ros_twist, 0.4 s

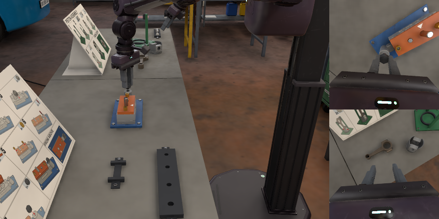R 464 -370 200, 51 -19 -84, -34 -94 0, 45. L 581 110 93, -1 0 -100, 50 87 0, 22. Base. Camera 370 1248 576, 5 -89 -46, -100 -6 0

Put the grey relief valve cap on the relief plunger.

right_twist: {linear: {x: -0.001, y: 0.001, z: 0.001}, angular: {x: 0.00, y: 0.00, z: 0.00}}
right_gripper: {position: 0.045}
left_twist: {linear: {x: -0.001, y: 0.000, z: -0.005}, angular: {x: -0.01, y: -0.02, z: 0.01}}
left_gripper: {position: 0.000}
cmd_vel: {linear: {x: 0.000, y: 0.000}, angular: {z: 0.000}}
